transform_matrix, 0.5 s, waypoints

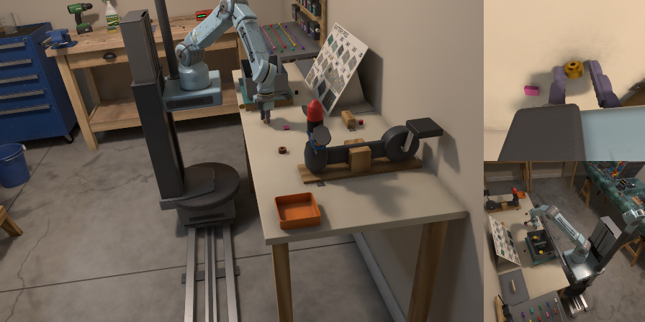R 358 -506 843, -2 -1 -100, -35 94 0, 33. Base. Camera 226 -1924 1539, 1 85 -52, 99 -7 -11
matrix: -0.937 -0.350 -0.024 0.358 -0.350 0.937 -0.008 -0.506 0.025 0.001 -1.000 0.843; gripper: 0.033
base: 0.000 0.000 0.000

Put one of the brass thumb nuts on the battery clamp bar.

matrix: -0.817 -0.345 -0.463 0.363 -0.302 0.939 -0.167 -0.503 0.492 0.004 -0.870 0.838
